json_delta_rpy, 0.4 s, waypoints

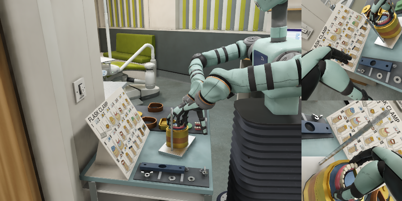R 480 111 884, 7 -2 -100, 96 27 7, 61, tips 13 2 105, 18 75 106, 4 77 105. L 438 400 1019, 0 0 -100, -77 64 0, 81, tips 13 10 103, 18 -89 104, 3 -90 105. Base. Camera 500 1138 1396, 10 -93 -35, -100 -9 -4

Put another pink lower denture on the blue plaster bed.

{"right": {"position": {"x": 0.4, "y": -0.4, "z": -4.1}, "rotation": {"roll": -0.1, "pitch": 0.1, "yaw": 0.1}, "grip": 0.78, "thumb": {"thumb_x": 0.6, "thumb_y": -0.9, "thumb_z": 0.0}, "index": {"index_x": 0.0, "index_y": 1.6, "index_z": 0.0}, "middle": {"middle_x": -0.1, "middle_y": 1.5, "middle_z": 0.1}}, "left": {"position": {"x": 0.2, "y": 0.0, "z": 0.2}, "rotation": {"roll": 0.2, "pitch": 0.3, "yaw": -0.1}}, "base": {"forward": 0.1, "left": -0.2, "turn_left": 0.0}}
